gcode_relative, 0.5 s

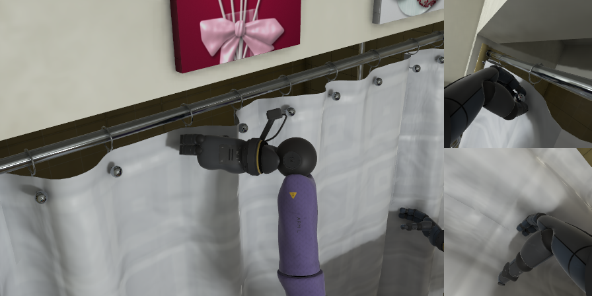R 499 -329 1385, 81 58 7, 58 -80 -14, 83, tips 17 -11 104, 26 92 107, 7 92 107. L 486 431 1882, 94 2 -33, -10 -94 -33, 10, tips 17 -24 106, 26 -50 107, 7 -50 107. Camera -248 895 2282, 73 -53 -42, -60 -80 -4

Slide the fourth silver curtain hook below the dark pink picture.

T1 G91 G1 X0.4 Y-0.4 Z-0.2
T2 G91 G1 X0.5 Y-55.4 Z0.2 A0.0 B0.0 C0.0 S0.2
T2 M100 (thumb) 1.1 -13.2 -5.6
T2 M100 (index) 0.0 9.3 -5.0
T2 M100 (middle) 0.0 5.4 -2.1
